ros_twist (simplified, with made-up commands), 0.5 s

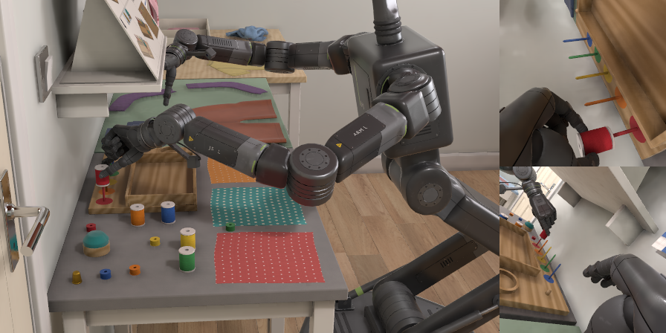R 641 -259 909, 27 50 -82, 39 72 57, 96, tips 15 -12 123, 21 106 124, 4 106 125, -13 107 122, -28 104 102. L 751 190 873, 79 12 -60, -16 99 -1, 14, tips 15 -28 124, 16 -67 125, 6 -45 63, -10 -43 56, -22 -42 51. Base. Camera 580 1683 1478, -9 -92 -38, -99 10 0

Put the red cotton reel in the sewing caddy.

right_twist: {linear: {x: 0.000, y: 0.000, z: 0.000}, angular: {x: 0.00, y: 0.00, z: 0.00}}
right_gripper: {position: 0.096}
right_thumb: {thumb_x: 0.000, thumb_y: 0.000, thumb_z: 0.000}
right_index: {index_x: 0.000, index_y: 0.000, index_z: 0.000}
right_middle: {middle_x: 0.000, middle_y: 0.000, middle_z: 0.000}
right_ring: {ring_x: 0.000, ring_y: 0.000, ring_z: 0.000}
right_little: {little_x: 0.000, little_y: 0.000, little_z: 0.000}
left_twist: {linear: {x: 0.000, y: 0.000, z: -0.023}, angular: {x: 0.00, y: 0.00, z: 0.00}}
left_gripper: {position: 0.000}
left_thumb: {thumb_x: 0.000, thumb_y: 0.000, thumb_z: 0.000}
left_index: {index_x: 0.000, index_y: 0.000, index_z: 0.000}
left_middle: {middle_x: 0.000, middle_y: 0.000, middle_z: 0.000}
left_ring: {ring_x: 0.000, ring_y: 0.000, ring_z: 0.000}
left_little: {little_x: 0.000, little_y: 0.000, little_z: 0.000}
cmd_vel: {linear: {x: 0.000, y: 0.000}, angular: {z: 0.000}}
